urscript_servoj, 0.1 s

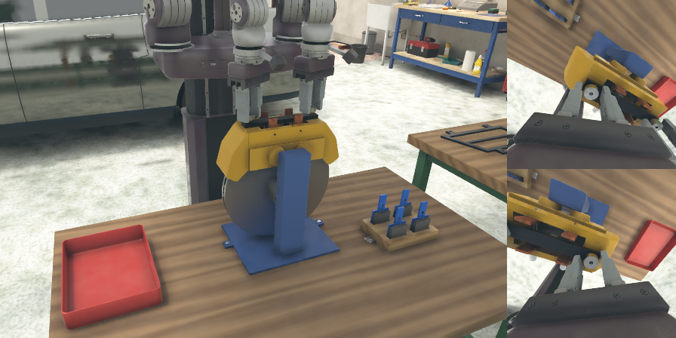R joints -20 13 35 105 1 27 167, 374 -77 1067, 0 1 -100, 53 -85 0, 35. L joints -18 16 28 110 0 25 -140, 373 87 1068, 0 0 -100, 36 -93 0, 35. Torso joints 855. Base. Camera 1196 -398 1377, -82 33 -46, 37 93 1
servoj([-0.3408, 0.2224, 0.6061, 1.8369, 0.0092, 0.4699, 2.9177]) # right
rq_move(160) # right
servoj([-0.3175, 0.2768, 0.4929, 1.9256, -0.0074, 0.4433, -2.4501]) # left
rq_move(160) # left
set_torso([0.855])
set_base([0.000, 0.000, 0.0000])

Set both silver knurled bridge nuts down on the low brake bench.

servoj([-0.3422, 0.2160, 0.6080, 1.8427, 0.0034, 0.4628, 2.9230]) # right
rq_move(158) # right
servoj([-0.3176, 0.2750, 0.4923, 1.9266, -0.0074, 0.4441, -2.4459]) # left
set_base([0.000, 0.000, -0.0001])
